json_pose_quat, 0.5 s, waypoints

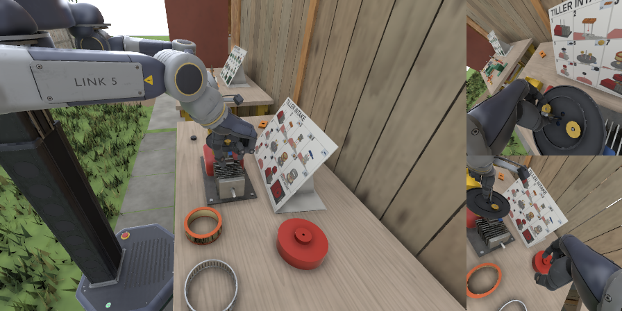R 464 -292 324, 0 1 -100, 91 42 0, 22, tips 15 21 124, 15 72 126, 6 44 74, -10 40 66, -21 39 59. L 505 43 220, 1 0 -100, -54 -84 0, 10, tips 15 -30 124, 15 -65 125, 6 -45 63, -10 -43 56, -22 -42 51. Base. Camera 380 -688 606, 18 81 -56, 98 -21 1
{"right": {"position": [0.464, -0.292, 0.324], "rotation": [0.002, -0.537, -0.843, -0.003], "gripper": 0.022, "thumb": [0.015, 0.021, 0.124], "index": [0.015, 0.072, 0.126], "middle": [0.006, 0.044, 0.074], "ring": [-0.010, 0.040, 0.066], "little": [-0.021, 0.039, 0.059]}, "left": {"position": [0.505, 0.043, 0.220], "rotation": [0.001, -0.960, 0.282, -0.003], "gripper": 0.010, "thumb": [0.015, -0.030, 0.124], "index": [0.015, -0.065, 0.125], "middle": [0.006, -0.045, 0.063], "ring": [-0.010, -0.043, 0.056], "little": [-0.022, -0.042, 0.051]}, "base": [0.000, 0.000, 0.000]}

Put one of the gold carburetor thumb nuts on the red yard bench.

{"right": {"position": [0.465, -0.291, 0.324], "thumb": [0.015, 0.022, 0.125], "little": [-0.021, 0.039, 0.060]}, "left": {"position": [0.505, 0.046, 0.221], "gripper": 0.000, "thumb": [0.017, -0.042, 0.121], "index": [0.016, -0.055, 0.123], "middle": [0.006, -0.045, 0.064], "ring": [-0.011, -0.043, 0.056], "little": [-0.021, -0.042, 0.051]}}
